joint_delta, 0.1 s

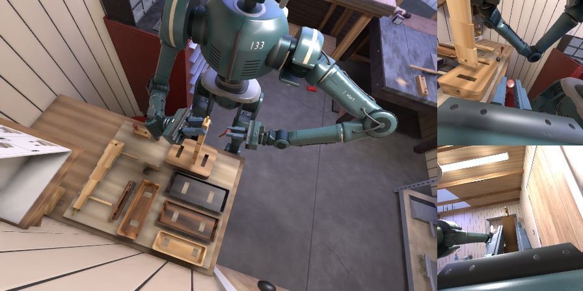R joints 16 14 -21 110 -45 49 -82, 403 -6 344, 5 82 57, 100 -7 2, 23. L joints 83 66 -134 131 -148 -22 14, 263 68 129, 7 -97 -21, -100 -8 0, 16. Torso joints 467. Base. Camera 682 63 828, -44 -2 -90, -30 95 12

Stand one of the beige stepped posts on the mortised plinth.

R483453493472524537460477 L500500500500500500500484 B500500500
